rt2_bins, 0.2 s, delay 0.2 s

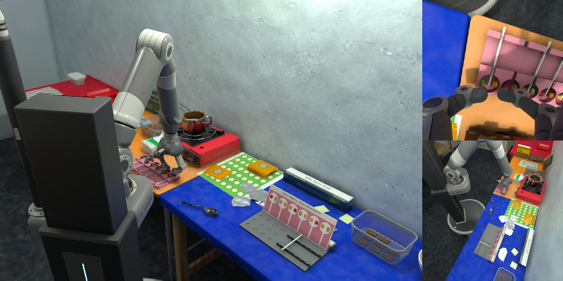R 533 -37 44, 4 7 -100, 43 90 7, 15, tips 0 -20 158, 30 124 157, 0 18 160, -30 125 157. Base. Camera -798 -481 917, 87 17 -46, 18 -98 -1

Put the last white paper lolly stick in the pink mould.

0 109 99 140 129 127 126 247 128 128 128 128 126 130 128 126 127 128 126 130 128 128 128
